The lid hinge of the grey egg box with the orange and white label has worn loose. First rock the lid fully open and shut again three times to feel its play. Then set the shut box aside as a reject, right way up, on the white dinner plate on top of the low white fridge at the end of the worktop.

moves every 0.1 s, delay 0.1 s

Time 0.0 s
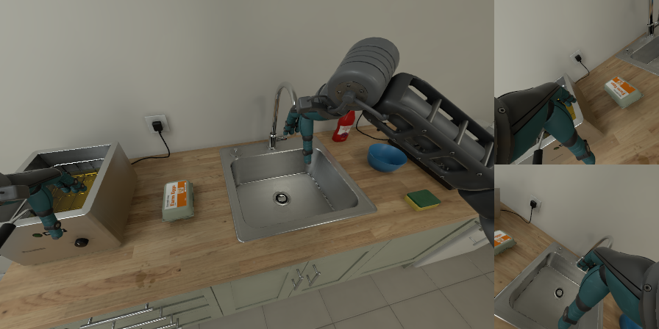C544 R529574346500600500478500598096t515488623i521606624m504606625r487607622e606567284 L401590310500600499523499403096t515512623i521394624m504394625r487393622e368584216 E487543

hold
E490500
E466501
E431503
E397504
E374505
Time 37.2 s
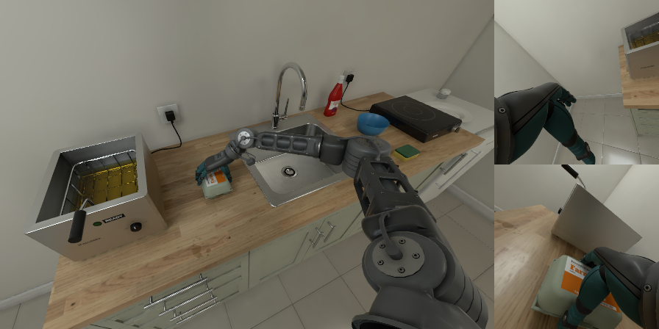C546 R466645372483599496404483478096t515485622i521605624m504602625r487605621e577589345 L383577209501600500586499450096t515512623i521394624m504394625r487393622e419579123 E440545

Ri499482504
hold
Rt500539504
hold
R500501499
R500498499
R500494499
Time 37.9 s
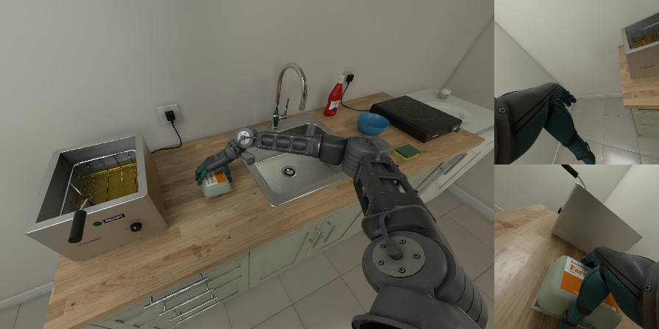C546 R466645372484599496404484478096t515485622i521605624m504603626r487605622e577589345 L383577209501600500586499450096t515512623i521394624m504394625r487393622e420579123 E440545

R500489500
R499486501
R499486501t499537504m501488501r501493501
R499490500
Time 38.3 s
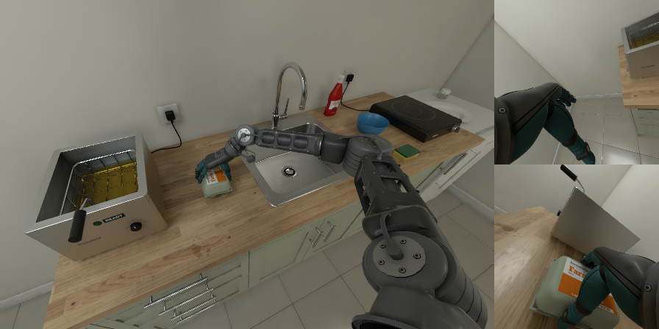C546 R466641372483599496404483478096t516488623i521603625m504603626r487605622e577588345 L383577209501600500586499450096t515512623i521394624m504394625r487393622e419579123 E440545

hold
R500498500t497536503m500488500
hold
hold
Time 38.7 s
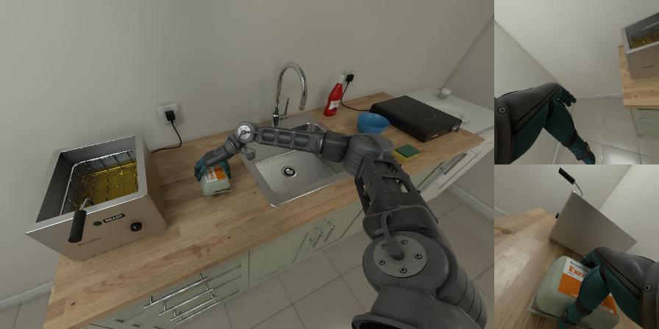C546 R466639372483599496404483478096t516488623i521602625m504602626r487605621e577588345 L383577209501600500586499450096t515512623i521394624m504394625r487393622e419579123 E440545

R499503500501500500500
R498506499502500499500
R498509499502500498500r501492502
R498509499502500497500
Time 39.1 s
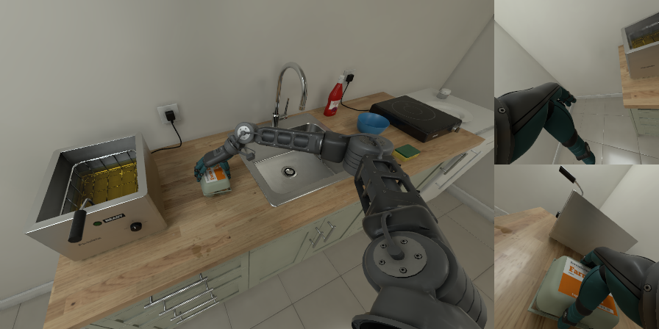C546 R466641372484599497404484478096t516488623i520603625m504603626r487605621e577588345 L383577209501600500586499450096t515512623i521394624m504394625r487393622e419579123 E440545

R499508500
R499506500501500498500t497526504i500488503m501491501r501494501
R500504500t499509502i500496501m500497500r500498500
Rt500499500i500501500m500501500r500501500
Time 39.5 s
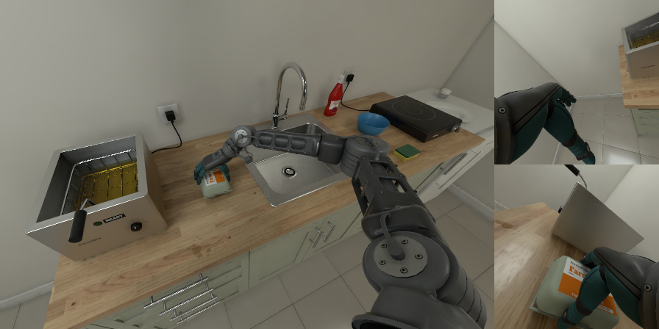C546 R465643372488599499403488478096t516488623i521603625m504603626r488605622e575589345 L383577209501600500586499450096t515512623i521394624m504394625r487393622e420579123 E440545

Rt500497500i500502500m500503500r500503499
Rt500496499i500503499m500505499r500505498
Rt500491495i500510494m500516492r500515491
Rt502490493i500512492m500511493r500509495
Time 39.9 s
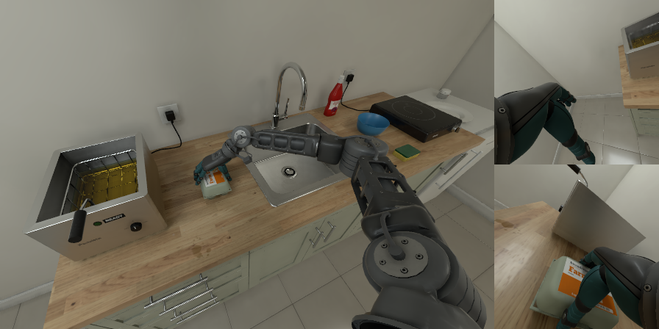C546 R465644372488599499403488477096t516480620i521610623m504610623r487612618e575590345 L383577209501600500586499450096t515512623i521394624m504394625r487393622e420579123 E440545

Rt499491493i500509493r500506497
Rt499493494i500506494m500501499
Rt498501500i500500499
R500500500t499504502i500498501
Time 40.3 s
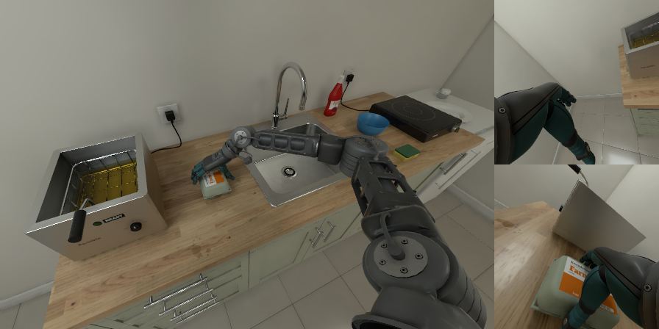C546 R466644372488599499403488478096t515470613i521619615m504617619r487618615e575590345 L383577209501600500586499450096t515512623i521394624m504394625r487393622e419579123 E440545

Rt502505503
Rt501503502i500499501
Rt501502501
Rt499501501
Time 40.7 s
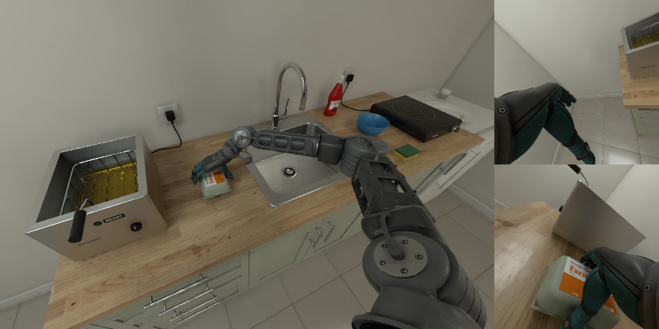C546 R466644372488599499403488478096t516476617i521617617m504617619r487618615e575590345 L383577209501600500586499450096t515512623i521394624m504394625r487393622e420579123 E440545

hold
R500500500500500501500t499500500
R501500499498499506500
R502501498496499511500
R504502498495499514500
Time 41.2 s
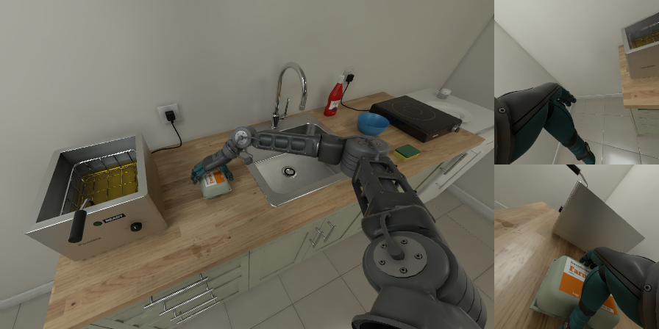C546 R466644372483598497404483477096t515477617i521617617m504617619r487618615e577589345 L383577209501600500586499450096t515512623i521394624m504394625r487393622e420579123 E440545

R503501499496499516500
R502501500496500514500
R502501500497500511500
R501501499498500506500
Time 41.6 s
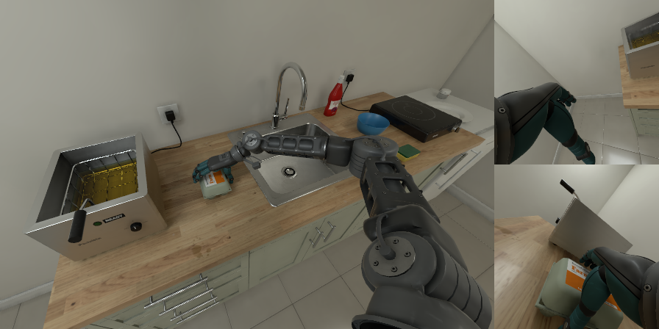C546 R466644371464593491410463478096t515477617i521617617m504617619r487618615e581589344 L383577209501600500586499450096t515512623i521394624m504394625r487393622e419579123 E440545

R500500500
hold
hold
hold
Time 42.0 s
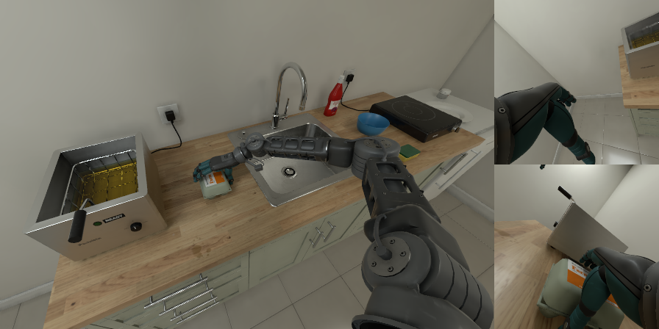C546 R466644371461591490411460478096t515477617i521617617m504617619r487618615e582589343 L383577209501600500586499450096t515512623i521394624m504394625r487393622e419579123 E440545

hold
R500501500t500504502i500495504m500494504r500492504
Rt500512507i500489507m500488507r500486506
Ri500487507m500488506r500487505
Ri500484505m500488503r500489503
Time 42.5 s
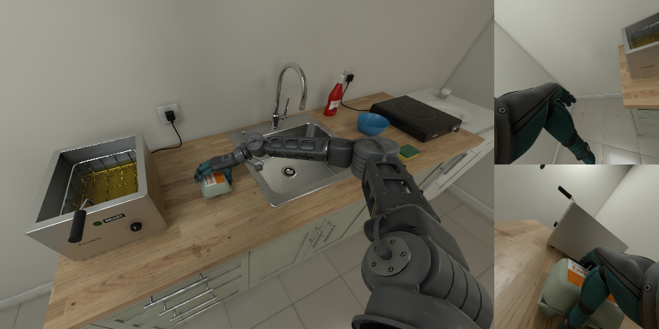C546 R466644371461591490411460478096t515484621i521609623m504607625r487608620e582589343 L383577209501600500586499450096t515512623i521394624m504394625r487393622e419579123 E440545

R499501499t500500499i500493502m500488500r500503499
Rt500502500i500501500m500501500r500500501
Rt500517505i500498501m500500501r500496501
R501499500t500530507i500489503m500496501r500499500
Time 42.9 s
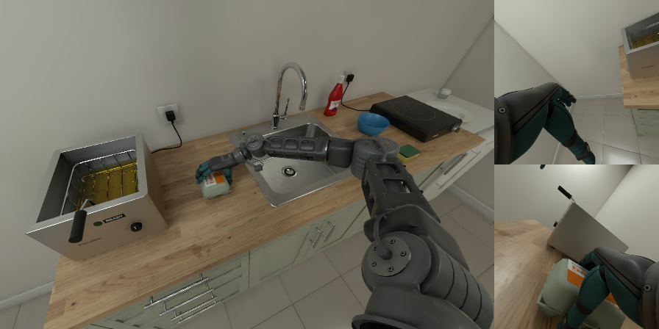C546 R466645371461591490411459478096t515486622i521607624m504604626r487606621e582589343 L383577209501600500586499450096t515512623i521394624m504394625r487393622e419579123 E440545

R500496500t501536506i500479505m500490501r500493502
R499492500m500489501r500491502
R499488500500500501500
R500485501t499534504r501493502
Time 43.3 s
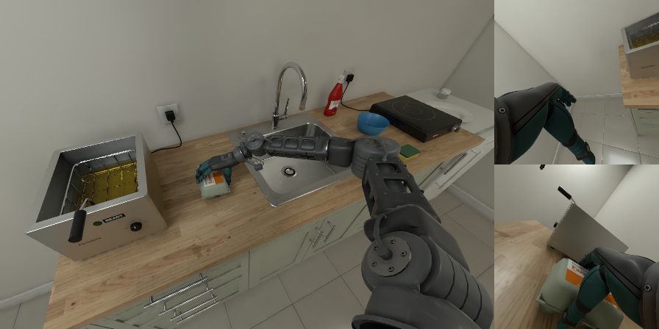C546 R466641371461591490411460478096t516487623i521604625m504602626r487604622e582588343 L383577209501600500586499450096t515512623i521394624m504394625r487393622e419579123 E440545

R500487500i499483504
R499491500
R499497499t498535504i500483503m501487499
hold
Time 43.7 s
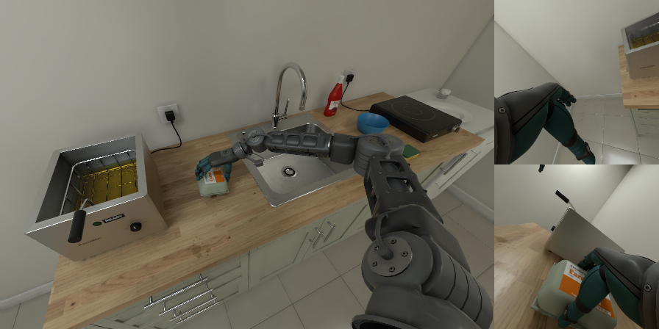C546 R466639370461591490411460478095t515490624i521600626m504600626r488602622e583587344 L383577209501600500586499450096t515512623i521394624m504394625r487393622e419579123 E440545

hold
R500499501
R499500500500500499500
R495502498502500494500
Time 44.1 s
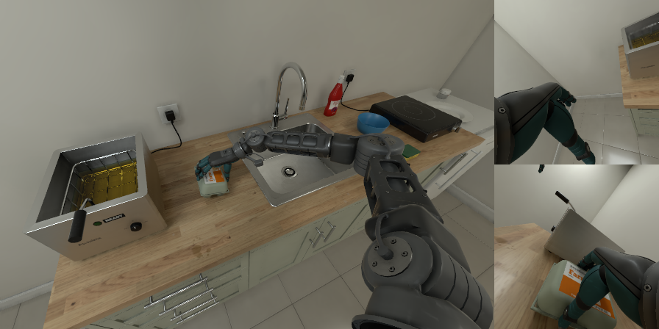C546 R466639370462592490411461478095t515490624i521600626m504600626r488602622e583587344 L383577209501600500586499450096t515512623i521394624m504394625r487393622e419579123 E440545

R492504496505499489500
R490504495506499486500
R493504496506500487500
R501502495504503492500
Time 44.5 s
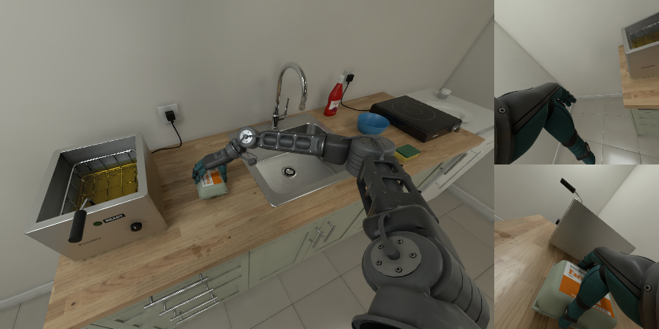C546 R463641369478597496406477475095t515490624i521600626m504600626r488603622e577589345 L383577209501600499586499450096t515512623i521394624m504394625r487393622e420579123 E440545

R512501492502505497500
R527500486500509500500
R537500481500512501500
R543500478500514500500
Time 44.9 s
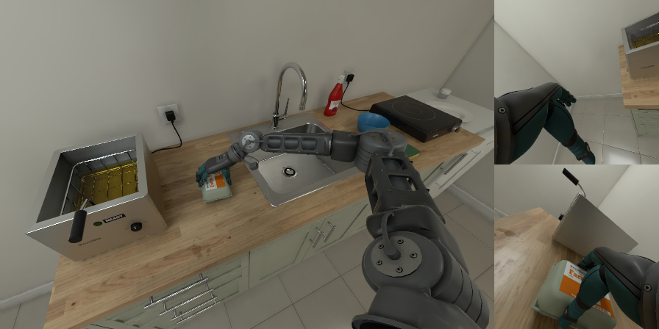C546 R474641363480598500403480488095t515490624i521600626m504600626r488603622e587579343 L383577209501600500586499450096t515512623i521394624m504394625r487393622e419579123 E440545

R542500478500514500500
R533499482500511500500t501534504m500487500
R523500487500508501500t500526504i499488502m500490500r500497500
R512500493t500508502i500496501m500497500r500499500e507488493
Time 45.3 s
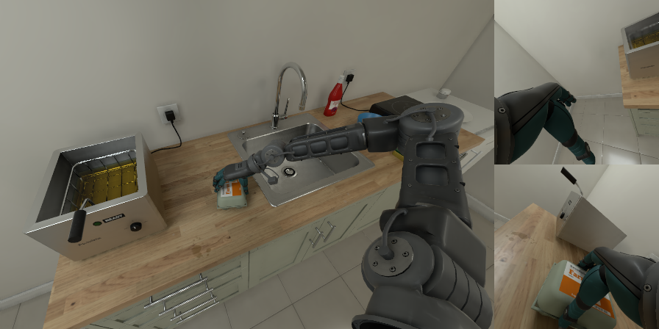C546 R485641357480598503402480502095t515490624i521600626m504600626r488602622e597560336 L383577209501600500586499450096t515512623i521394624m504394625r487393622e419579123 E440545

Rt499499500i500501500m500501500r500501500
R500500499500500500500t499497499i500503499m500503500r500503500
Rt500496499i500504499m500505500r500506498
Rt500487493i500513493m500514494r500510495
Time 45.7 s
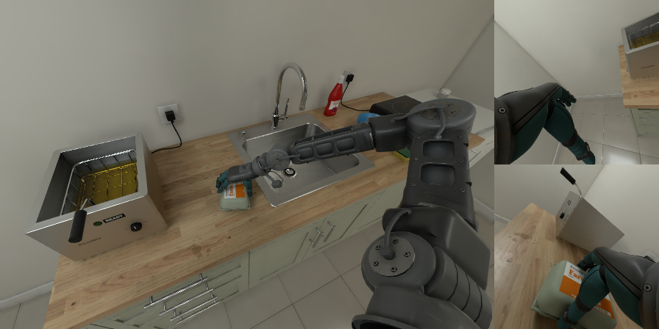C546 R487641356480598503402479503096t515486623i521603625m504604626r488606622e598560335 L383577209501600500586499450096t515512623i521394624m504394625r487393622e420579123 E440545

Rt499487492i500515491r500509495
Rt500494495i500511493r500507496
Rt501501500i500503497m500502499
Rt498503502
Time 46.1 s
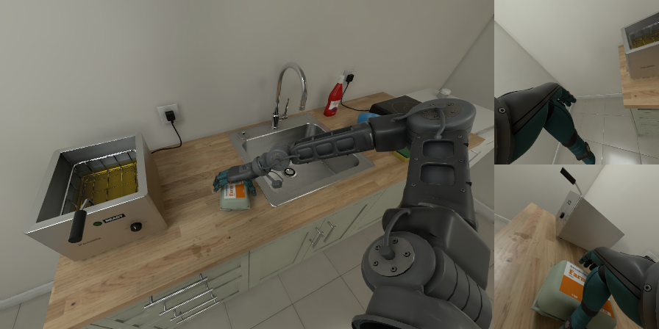C546 R487641356480598503402480503096t516478617i521616618m504615620r488616616e598560335 L383577209501600500586499450096t515512623i521394624m504394625r487393622e420579123 E440545

Rt498502501i500499501
Rt501501500
R500497500t501500500
R502486501t501500500
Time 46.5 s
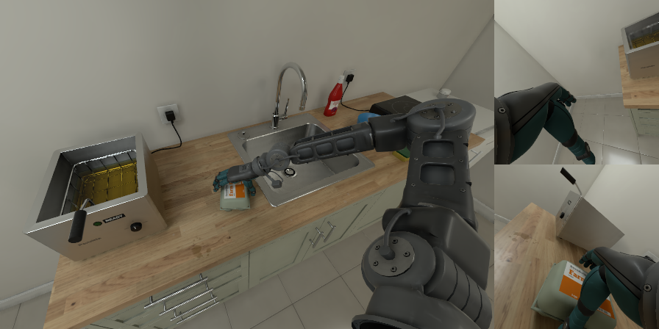C546 R487641356480598503402480503096t515479618i521615619m504615620r488616616e598560335 L383577209501600500586499450096t515512623i521394624m504394625r487393622e420579123 E440545

R504473501
R505468501
R505472500
R503484500
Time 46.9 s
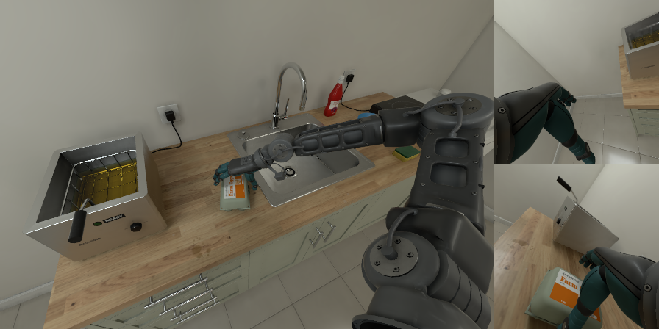C546 R488630356480598504402480503096t515479618i521615619m504615620r488616616e601555332 L383577209501600500586499450096t515512623i521394624m504394625r487393622e419579123 E440545

R501494500
hold
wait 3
R499500499 B500499499
R497500499 B500499498
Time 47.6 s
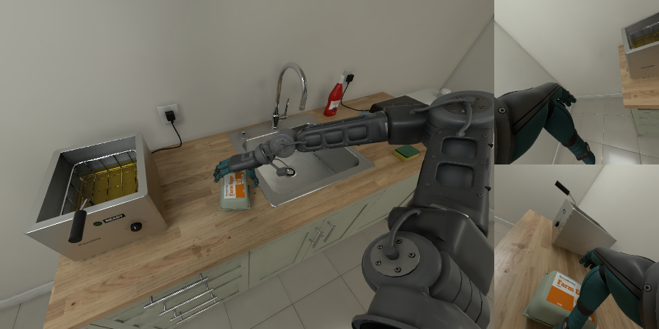C546 R489629356480598503402480503096t515479618i521615619m504615620r488616616e602554331 L383577209501600500586499450096t515512623i521394624m504394625r487393622e419579123 E440545

R495500499500499500500 B499499496
R494500498 B499499495
R493500497500499500500 B499499494
R491500497500499500500 B499499493
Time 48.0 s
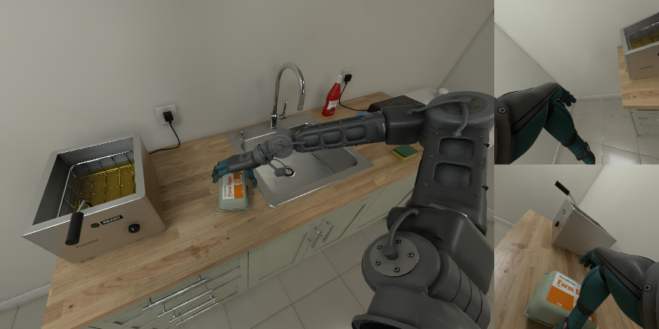C546 R487629356480598503402480502096t515479618i521615619m504615620r488616616e601555332 L383577209501600499586499450096t515512623i521394624m504394625r487393622e419579123 E440545

R489500496500498500500 B499498492
R488500495500498500500 B499498490
R487499496500498500500 B498498489
R486500494500498500500 B498498488
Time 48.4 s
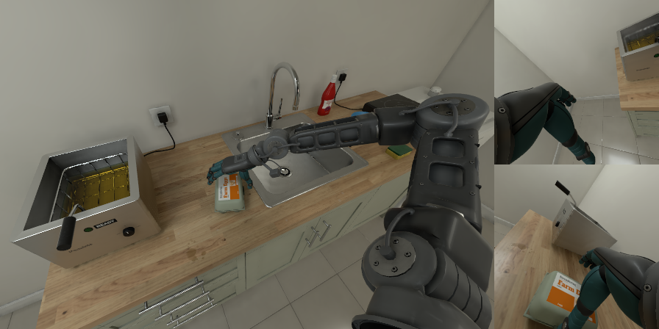C546 R482629354480598503402480500096t515479618i521615619m504615620r488616616e598558335 L383577209501600500586499450096t515512623i521394624m504394625r487393622e419579123 E440545

R484501493500497500500 B498497488
R483500494500497500500 B498497486
R482499493500497500500 B498496485
R481500491500497500500 B498496484
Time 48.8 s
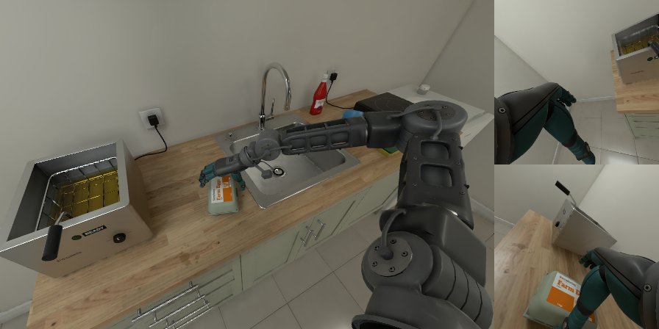C546 R476629352480598502402480496096t515479618i521615619m504615620r488616616e595565338 L383577209501600499586499450096t515512623i521394624m504394625r487393622e419579124 E440545

R479500491500496500500 B498496483
R478500489500496500500 B498496482
R478500489500496500500 B497496481
R477500489500496500500 B497496480
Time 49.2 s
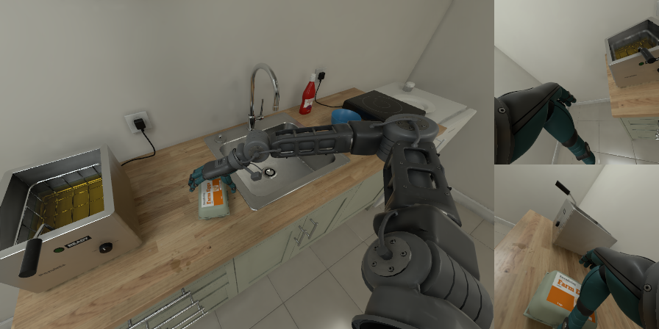C546 R467629348480598501402480491096t515479618i521615619m504615620r488616616e589576342 L383577209501600499586499450096t515512623i521394624m504394625r487393622e419579124 E440545

R477500487500496500500 B498495480
R475500486500496500500 B498495479
R474499486500496500500 B497495478
R475501484500495500500 B497494477
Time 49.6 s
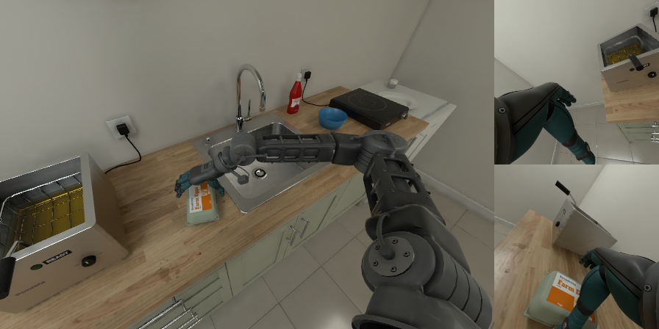C546 R457629342480598500403480485096t515479618i521615619m504615620r488616616e579589344 L383577209501600499586499450096t515512623i521394624m504394625r487393622e420579123 E440545

R474500483500495501500 B497494477
R473499484500495501500 B497494476
R474500481500495500500 B497494475
R473501480500495500500 B498494475
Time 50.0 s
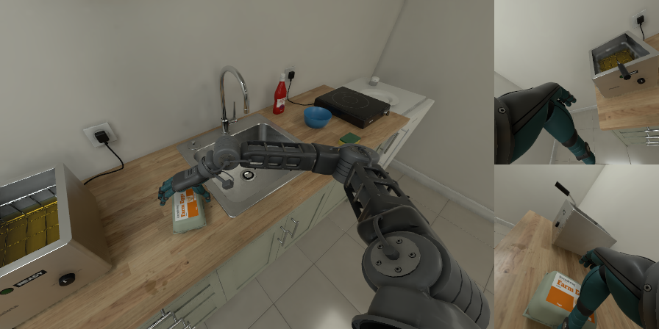C546 R446629335480598498404480479096t515479618i521615619m504615620r488616616e567599345 L383577209501600499586499450096t515512623i521394624m504394625r487393622e419579123 E440545

R473499480500495500500 B498493474
R473500479500495500500 B498493474
R473499478500495500500 B497493474
R474501477500495500500 B497493474
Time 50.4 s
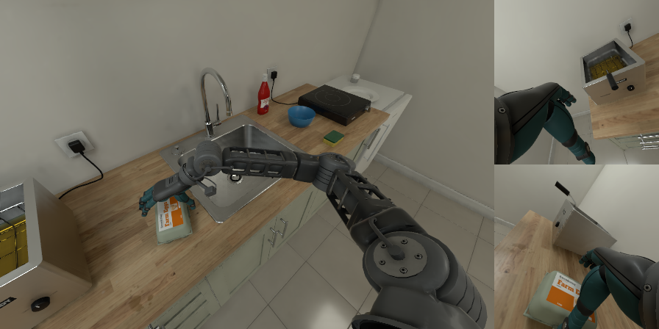C546 R436629328480598497406480473096t515479618i521615619m504615620r488616616e556605343 L383577209501600499586499450096t515512623i521394624m504394625r487393622e419579124 E440545

R473500475500495500500 B498493473
R474500476500495500500 B498493472
R474499476500495500500 B498493472
R476500474500495500500 B498492473
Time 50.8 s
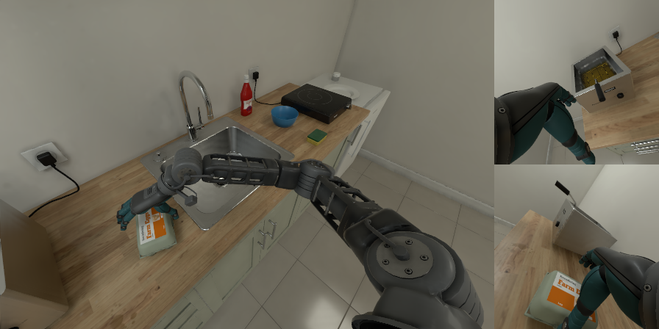C546 R424629317481598495408480465096t515479618i521615619m504615620r488616616e541609341 L383577209501600499586499450096t515512623i521394624m504394625r487393622e420579123 E440545

R476500473500494501500 B499492473
R476500473500494501500 B498493473
R477500473500495500500 B498493473
R478500471500495500500 B499493473
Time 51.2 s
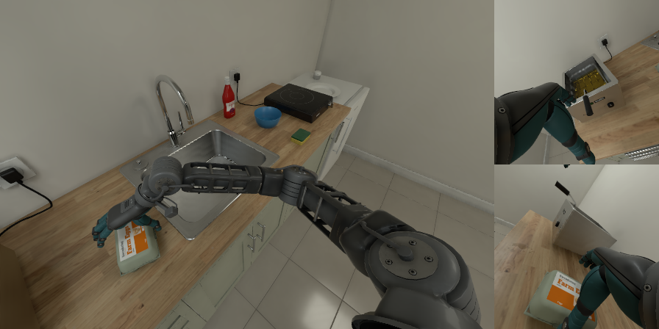C546 R415629306481598493411480458096t515479618i521615619m504615620r488616616e529611337 L383577209501600499586499450096t515512623i521394624m504394625r487393622e419579123 E440545

R478500472500495500500 B500492473
R478499473501495501500 B499493473
R481500472501495500500 B499493474
R482501471500495500500 B499493474
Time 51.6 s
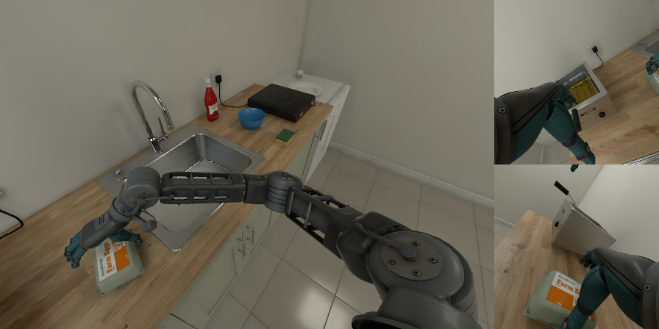C546 R406629295481598493415480452096t515479618i521615619m504615620r488616616e519611331 L383578209501600499586499450096t515512623i521394624m504394625r487393622e419579123 E440545

R481499472500495500500 B499493475
R483499473500495500500 B500493475
R485500472500495500500 B500493476
R484500472500495500500 B500493476
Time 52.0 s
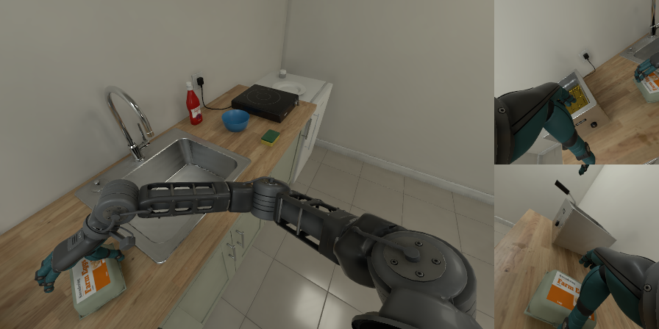C546 R400629285482598492418480447096t515479618i521615619m504615620r488616616e511611326 L383578209501600499586499450096t515512623i521394624m504394625r487393622e419579124 E440545

R486500473500496500500 B500494477
R487500474500496501500 B500494477
R487499475500496501500 B500494478
R489501474500496500500 B500494479
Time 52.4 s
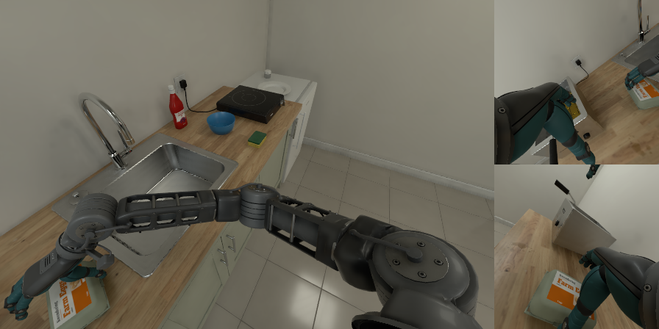C546 R394628275482598490421480442096t515479618i521615619m504615620r488616616e503610320 L383577209501600499586499450096t515512623i521394624m504394625r487393622e419579124 E440545

R490500476500496500500 B500495480
R490500476500496500500 B500495480
R491500478500496500500 B501495481
R491500479500496500500 B501495482
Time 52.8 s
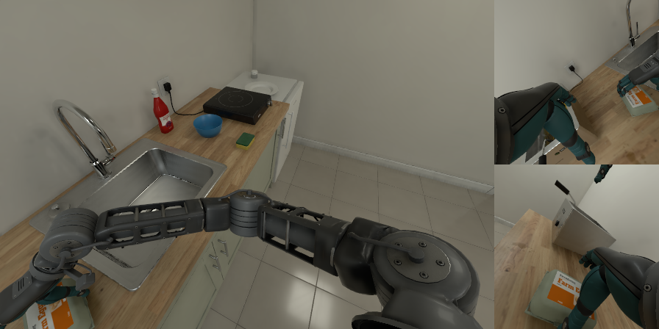C546 R390629265483598489424480438096t515479618i521615619m504615620r488616616e497609314 L383577209501600499586499450096t515512623i521394624m504394625r487393622e419579124 E440545

R492500481500497500500 B501496484
R494500480500497500500 B500496485
R494500481500497500500 B500496486
R495500483 B501496486
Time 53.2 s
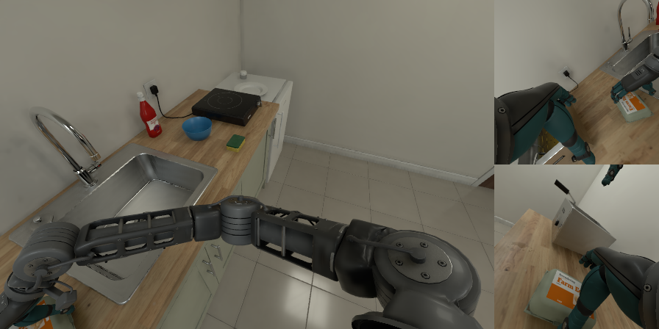C546 R387629257484598489428480434096t515479618i521615619m504615620r488616616e493608309 L383577209501600499586499450096t515512623i521394624m504394625r487393622e419579124 E440545

R495499485500498500500 B501497487
R495499487500498501500 B500497488
R497500486500498500500 B500498490
R498501488500498500500 B501498491
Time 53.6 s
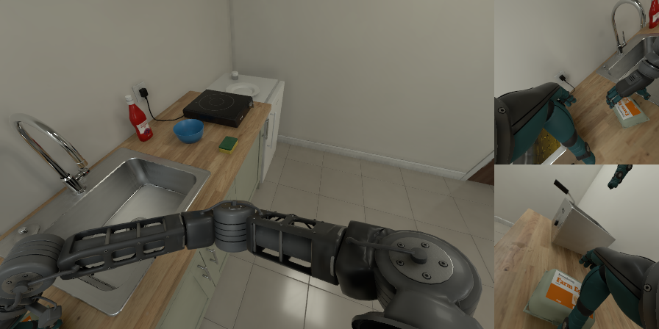C546 R385628251484598488430480432096t515479618i521615619m504615620r488616616e490607305 L383577209501600499586499450096t515512623i521394624m504394625r487393622e419579124 E440545

R496500491 B501498492
R497500492 B500498493
R499500493500499500500 B500498495
R499500494 B500499496
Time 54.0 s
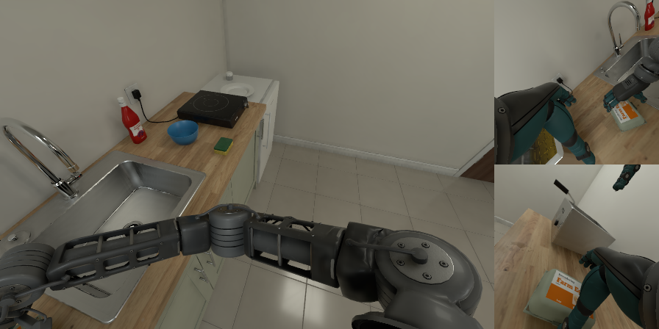C546 R384629247484598488431480431096t515479618i521615619m504615620r488616616e488606303 L383577209501600500586499450096t515512623i521394624m504394625r487393622e419579123 E440545

B500499497
R499499498
hold
R500500499500499500500
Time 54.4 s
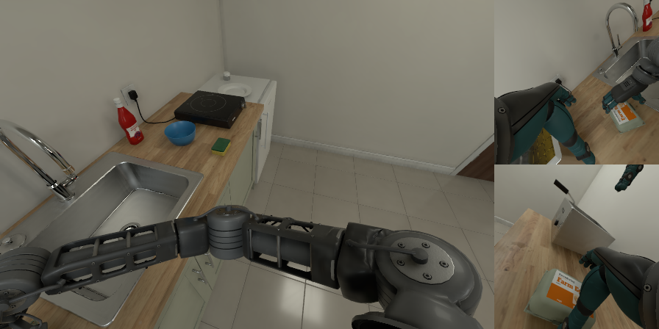C546 R384629246484598488431480430096t515479618i521615619m504615620r488616616e487606302 L383577209501600500586499450096t515512623i521394624m504394625r487393622e419579123 E440545

hold
hold
hold
R500500500 E503501
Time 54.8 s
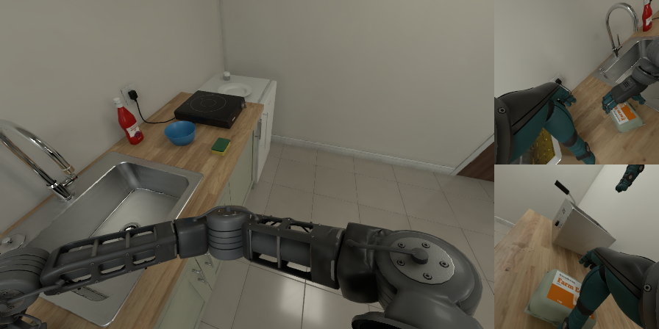C546 R384629246484598488432480430096t515479618i521615619m504615620r488616616e487606302 L383577209501600500586499450096t515512623i521394624m504394625r487393622e420579123 E440545

E519503
E546506
E581511
E614515
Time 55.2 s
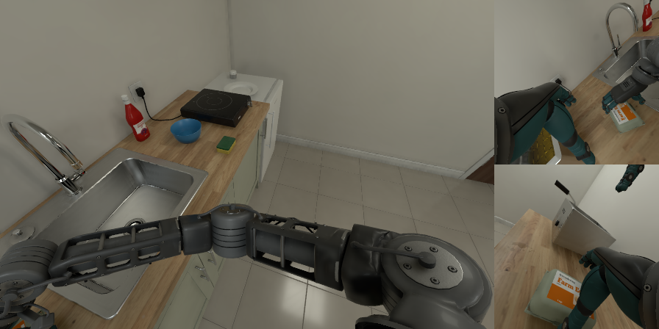C546 R386628256483598489426480436096t515479618i521615619m504615620r488616616e494606303 L382577220501600499581499442096t515512623i521394624m504394625r487393622e410579131 E445546

E640519
E656521
E662521
E656521
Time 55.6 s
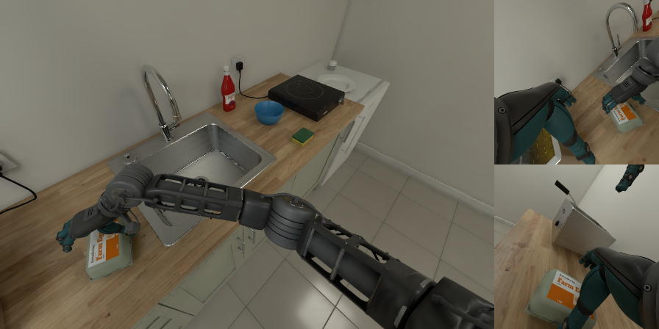C551 R416627312480598500403480485096t515479618i521615619m504615620r488616616e532604294 L394576283500600499539499408096t515512623i521394624m504394625r487393622e371577192 E477550

E639518
E611515
E576510
hold
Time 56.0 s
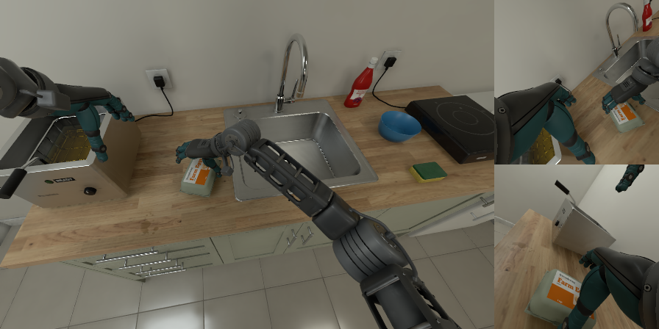C555 R471626343483598510410480538096t515479618i521615619m504615620r488616616e561603267 L437574331500600499484499401096t515512623i521394624m504394625r487393622e369576266 E509554

hold
hold
hold
hold
